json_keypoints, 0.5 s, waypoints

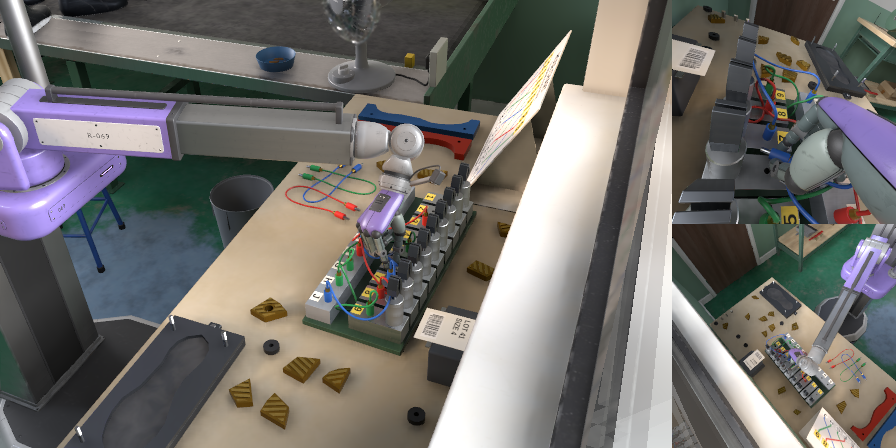R 834 98 65, 27 -13 -96, -44 -90 0, 0, tips 15 36 121, 16 60 122, 7 32 75, -8 29 68, -16 30 59. Base. Camera 1186 -884 962, -34 72 -61, 92 40 -4
{"arm": {"points": [802.5, 113.5, 179.6, 838.7, 107.2, 65.0, 830.0, 89.2, 64.9], "thumb": [15.4, 36.3, 121.4], "index": [16.0, 60.4, 121.8], "middle": [6.7, 32.2, 75.3], "ring": [-7.8, 28.5, 68.3], "little": [-16.4, 30.0, 59.1]}, "base": [0.0, 0.0, 0.000]}

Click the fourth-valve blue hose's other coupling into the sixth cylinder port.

{"arm": {"points": [795.2, 118.2, 206.0, 831.4, 111.9, 91.3, 822.7, 93.9, 91.3], "thumb": [16.5, 48.2, 116.7], "index": [17.8, 47.7, 118.1], "middle": [6.8, 31.6, 71.2], "ring": [-7.8, 27.9, 64.3], "little": [-16.2, 31.1, 57.6]}, "base": [-0.1, 0.2, 0.000]}
